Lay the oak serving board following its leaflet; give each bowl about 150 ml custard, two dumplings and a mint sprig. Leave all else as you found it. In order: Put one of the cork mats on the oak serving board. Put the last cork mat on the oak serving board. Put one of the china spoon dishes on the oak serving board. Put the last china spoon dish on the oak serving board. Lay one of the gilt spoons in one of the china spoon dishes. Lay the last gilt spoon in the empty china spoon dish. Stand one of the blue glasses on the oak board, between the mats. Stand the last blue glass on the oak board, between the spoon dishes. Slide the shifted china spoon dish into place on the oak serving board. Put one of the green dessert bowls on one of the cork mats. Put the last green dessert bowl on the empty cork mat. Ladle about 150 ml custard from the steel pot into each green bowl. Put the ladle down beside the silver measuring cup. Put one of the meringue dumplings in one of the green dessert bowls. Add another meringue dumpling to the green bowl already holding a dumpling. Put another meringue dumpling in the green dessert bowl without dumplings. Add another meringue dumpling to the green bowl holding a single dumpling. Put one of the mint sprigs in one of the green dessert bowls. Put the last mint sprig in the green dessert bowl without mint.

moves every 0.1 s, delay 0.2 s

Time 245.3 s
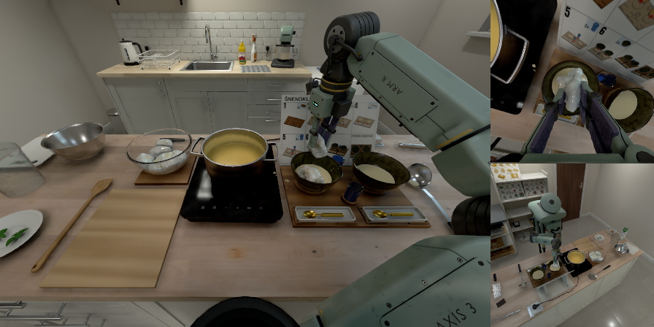C540 R555577360506599512593490536022e579553274 E500540

R505523499500500500500
R501527500
R500526500e504506494
R500523500e502498491
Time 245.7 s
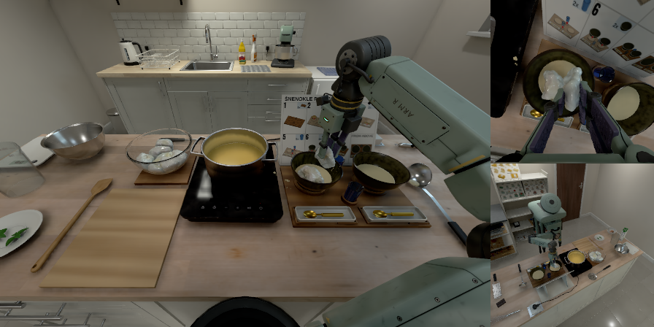C540 R560586359506599512593490535022e582558271 E500540

R500518499e501497493
R500514500
R500509500
R500506500
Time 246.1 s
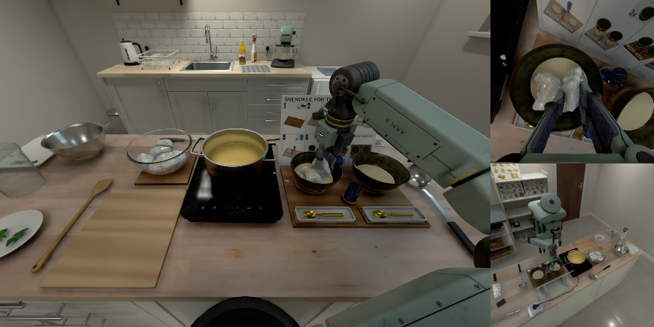C540 R560595359506599512593490535022e583558268 E500540

hold
hold
hold
R500500500500500500509
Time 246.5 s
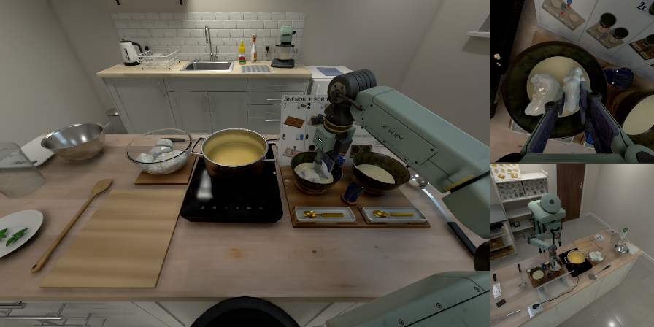C540 R560597359506599512593490535022e583559268 E500540

hold
hold
hold
R500495500
